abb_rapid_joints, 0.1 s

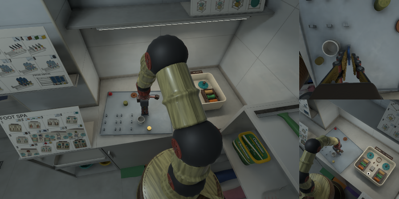R joints 13 12 42 99 0 28 -72, 503 -108 881, 0 0 -100, 86 -51 0, 14. Torso joints 255. Base. Camera 40 150 1738, 50 -32 -81, -54 -84 0
MoveAbsJ [13.0,11.6,41.7,98.6,0.1,27.9,-72.4], vmax, fine, tool0;
g_MoveTo 13.9;
Set_torso [255.0];
Set_base [0.0,0.0,0.0];

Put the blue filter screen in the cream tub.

MoveAbsJ [13.0,11.9,42.0,98.5,0.2,27.2,-72.3], vmax, fine, tool0;
